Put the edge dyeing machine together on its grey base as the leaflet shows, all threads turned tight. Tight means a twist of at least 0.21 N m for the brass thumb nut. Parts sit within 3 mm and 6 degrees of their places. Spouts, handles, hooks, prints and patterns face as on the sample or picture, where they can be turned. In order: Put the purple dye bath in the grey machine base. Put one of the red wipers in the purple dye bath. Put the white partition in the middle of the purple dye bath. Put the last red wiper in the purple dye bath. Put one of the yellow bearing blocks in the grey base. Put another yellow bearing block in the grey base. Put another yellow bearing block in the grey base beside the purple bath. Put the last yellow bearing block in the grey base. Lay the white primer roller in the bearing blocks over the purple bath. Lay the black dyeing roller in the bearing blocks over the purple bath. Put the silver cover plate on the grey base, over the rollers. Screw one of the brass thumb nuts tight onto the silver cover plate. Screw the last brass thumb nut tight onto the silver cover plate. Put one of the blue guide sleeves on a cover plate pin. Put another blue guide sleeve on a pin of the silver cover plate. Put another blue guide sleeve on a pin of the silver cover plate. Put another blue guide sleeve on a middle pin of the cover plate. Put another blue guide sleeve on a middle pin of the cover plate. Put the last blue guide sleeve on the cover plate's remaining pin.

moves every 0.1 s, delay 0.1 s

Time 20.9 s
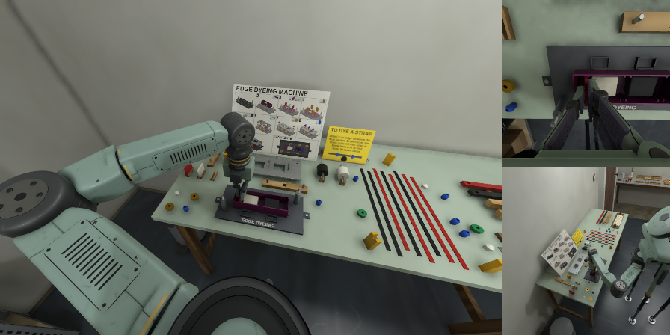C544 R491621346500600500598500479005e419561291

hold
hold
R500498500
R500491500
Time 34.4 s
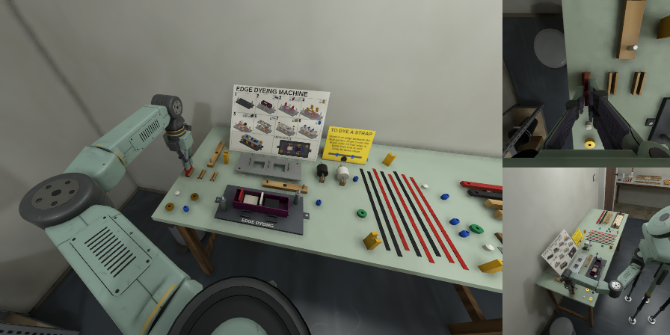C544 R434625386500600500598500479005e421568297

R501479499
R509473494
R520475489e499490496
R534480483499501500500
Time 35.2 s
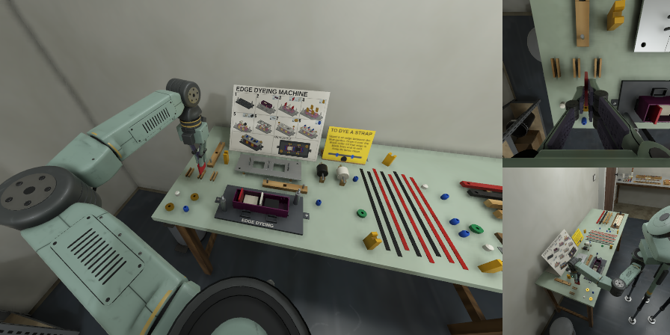C544 R455610375499600499598501478005e420561293

R551492475498500500500
R551492475497500499500
R550493475
R551493475498500499500
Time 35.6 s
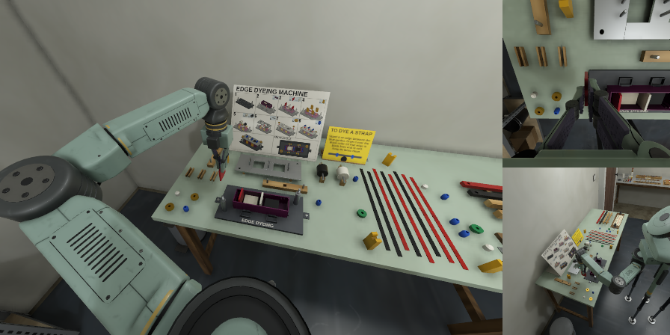C544 R476607364498600496598501478005e422557295

R551493475498500500500
R551493475
R550493475498499500500
R550493475
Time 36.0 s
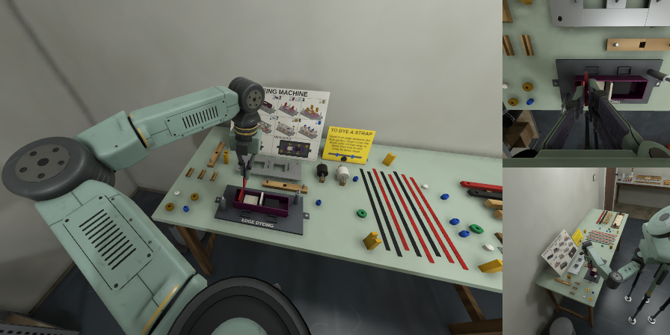C544 R498604353498600494598501479005e427552300

R549494476498500499500
R550497476
R545502478498500500500
R534509483e519501518
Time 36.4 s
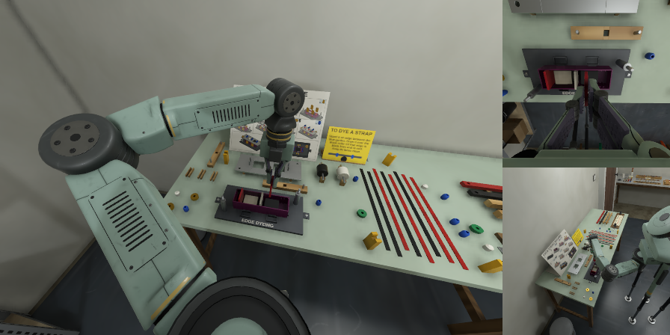C544 R519602342498600492598501479005e437547308

R519515491
R508515496
R502511499
hold
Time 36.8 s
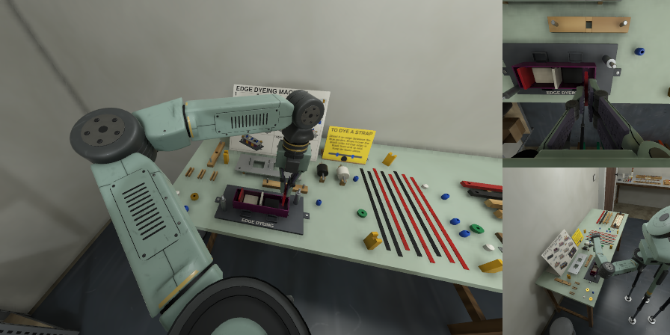C544 R526607338497600491598501479005e443547314

hold
hold
R500503501
R500506501
R500506501
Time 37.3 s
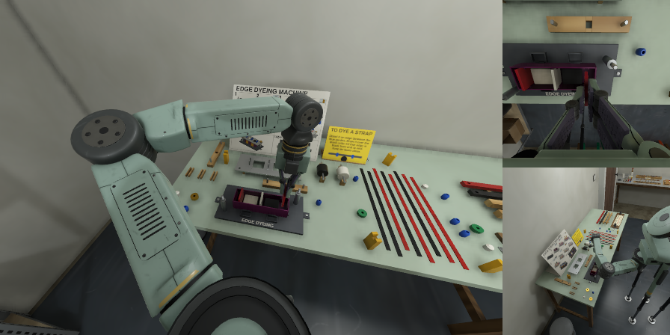C544 R526609339498600491598501479005e442548314

R500505501
R500504501
R500504501502500499500
R500503499504500499500
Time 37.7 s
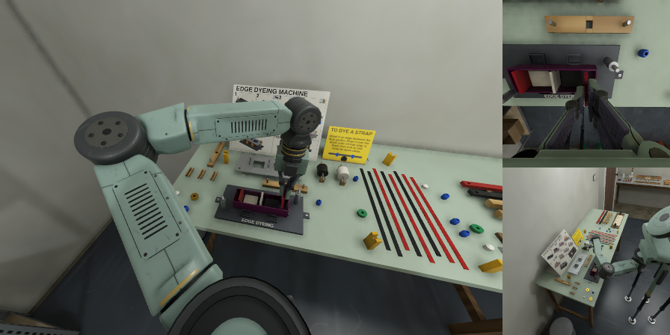C544 R526611339498600491598500479005e442549315

R500503497506500498500
R500504497506500498500
R499505498504500499500
R499504499
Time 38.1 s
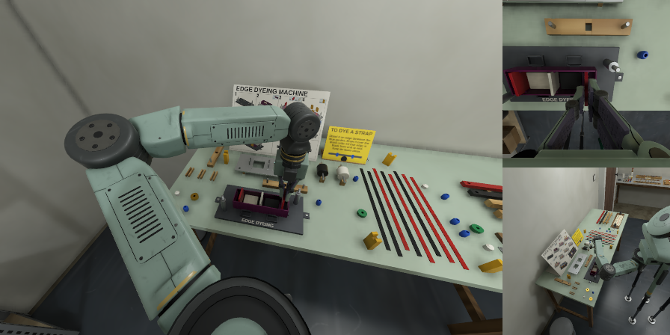C544 R526613338500600499598500479005e440549312

hold
hold
hold
R500507500
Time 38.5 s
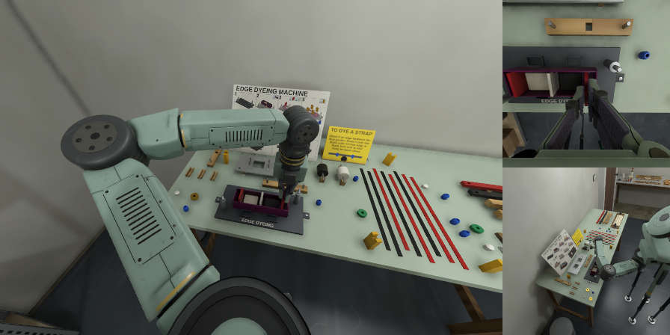C544 R526614338500600500598500479005e439549312

R500515500
R500518500
R500515500
R500508499
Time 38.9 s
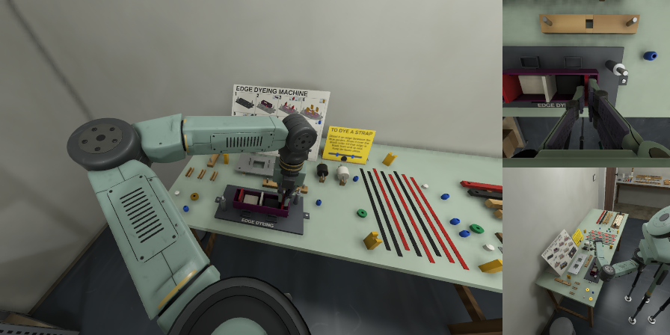C544 R526619338500600500598500479005e439551313

hold
R500500500
hold
R500500500500500500510
R500500500500500500508
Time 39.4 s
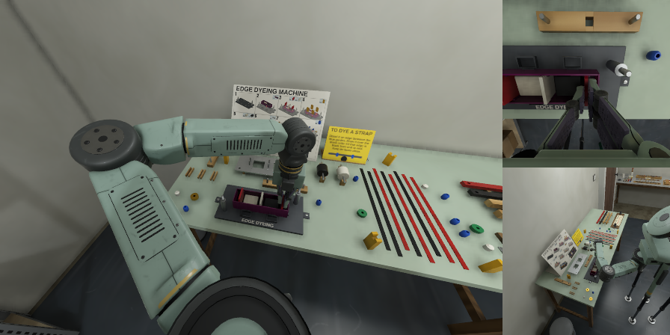C544 R526621338500600500598500479005e439552313

hold
hold
R500498500
R500489500
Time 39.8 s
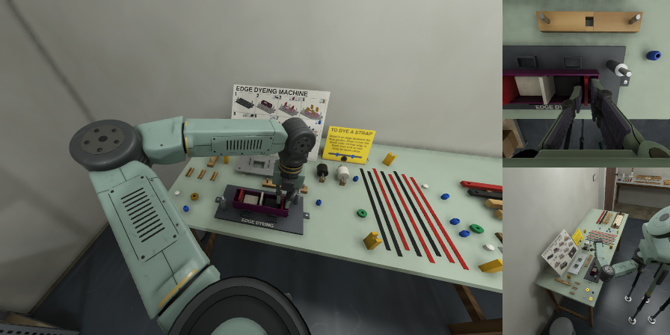C544 R526621338500600500598500479014e439552313

R502479500500499500522
R509472496500498500500e507493503
R518469492500497500500e513499511
R530474486500496500500e523496517
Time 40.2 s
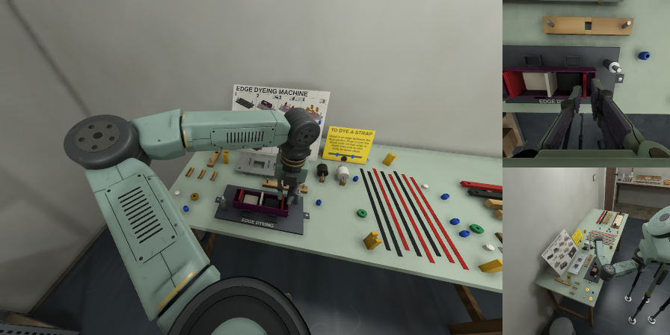C544 R528613337500600500598500480019e440549313

R540482482500496501500e533493522
R545491479500496501500e540501527
R546497479500495500500e542503526
R546501479500495499500
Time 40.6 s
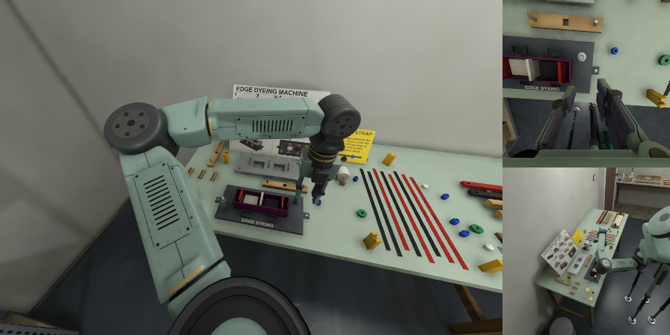C544 R543605330499600500599501486036e453548322

R546502479500496499500e546501520
R546505478500496500500e548510521
R546506479500496500500e549506516
R546506479500496499500
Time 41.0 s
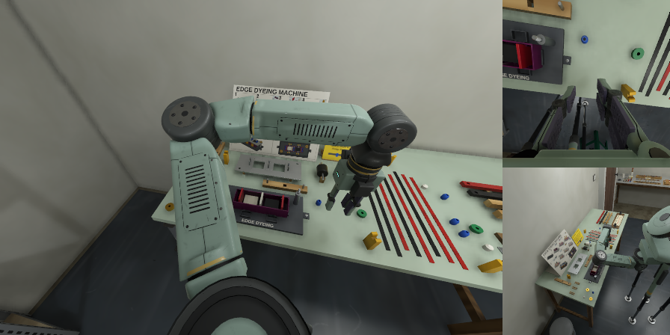C544 R563606321500600500600501493036e474550331

R545506479500495499500
R542509480500495499500
R538513483500496499500
R526515489
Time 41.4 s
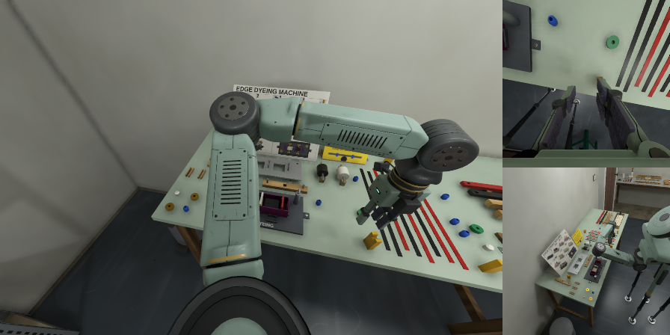C544 R582609312499600500600501500036e495548334

R512515494500499500500
R503510498
hold
R500500500500500499500
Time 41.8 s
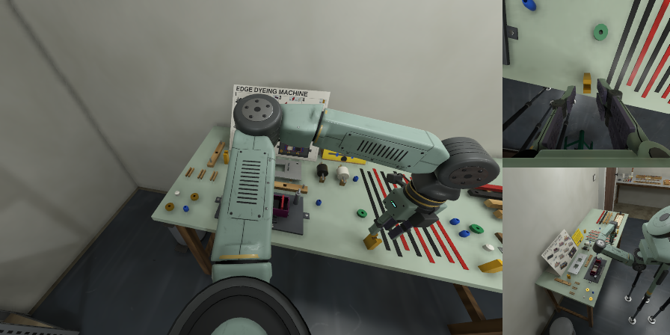C544 R589615308499600500600501502036e503550334

hold
R500501500
R501506498
R501512497
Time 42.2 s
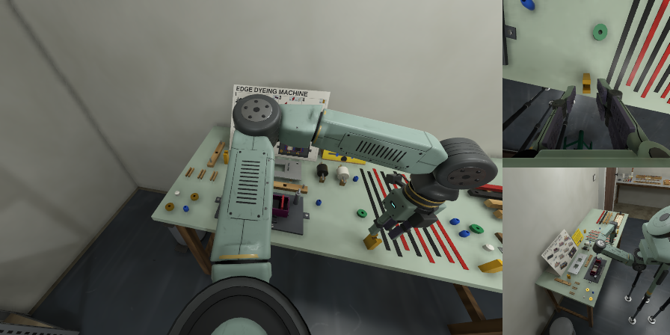C544 R589615308500600500600500502036e503550334

R501515498
R500514500
R500513500
R500511500
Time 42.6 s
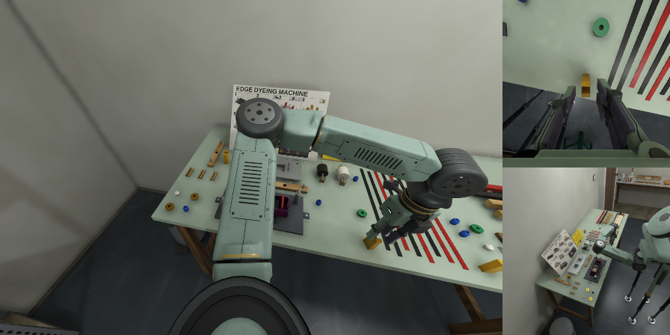C544 R590620308500600500600500502036e504552335

R500507500
hold
hold
R500500500500500500464
hold
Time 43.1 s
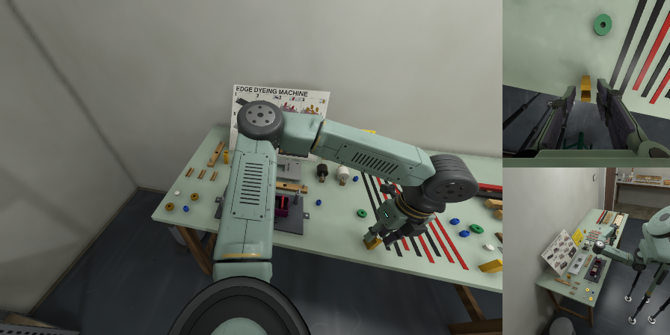C544 R590623308500600500600500502036e504553335

hold
hold
hold
hold
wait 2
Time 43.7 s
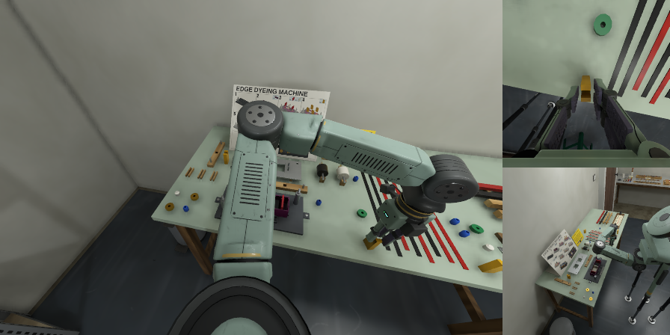C544 R590623308500600500600500502021e504553335

hold
hold
hold
hold
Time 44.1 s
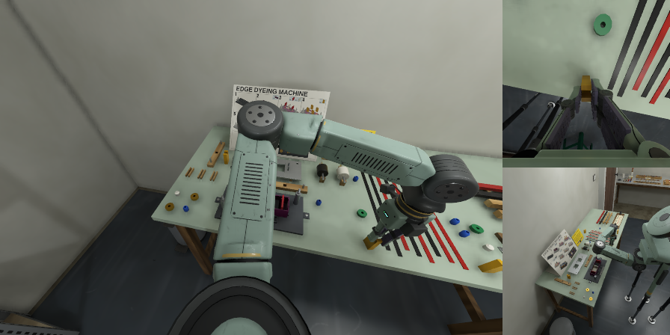C544 R590623308500600500600500502015e504553335

hold
hold
R499488501500497500500
R496477502500494500500
R487472508500490500500e482488497
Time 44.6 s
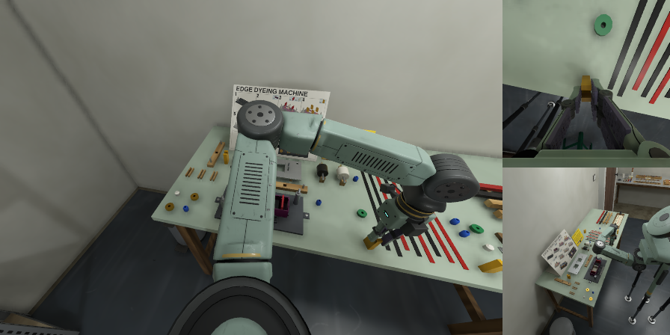C544 R589622308500600500600500504015e504552335

R477473514500485500500e472500501
R470477519499482500500e465507502
R467482520499482500500e463502498
R465485522500482501500e461495494
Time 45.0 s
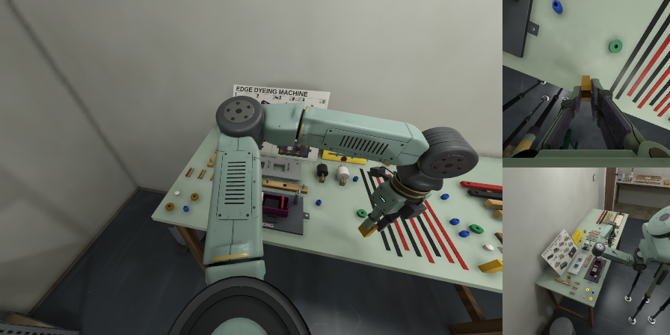C544 R581610313501600500597499524015e493551335

R464487522500482501500e461494492
R464489522500482501500
R464489523500481501500
R464488522500482500500
